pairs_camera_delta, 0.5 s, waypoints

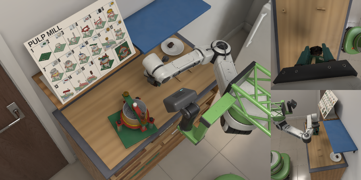R 105 -46 1412, 12 32 94, 85 45 -27, 42. Base. Camera 1359, 0 -53 -85

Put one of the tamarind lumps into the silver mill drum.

position x=-59 y=+83 z=-92 rotation rx=-10.0 ry=+5.4 rz=+24.8 grip=-2 | base forward=+0 left=+0 turn_left=+0.0
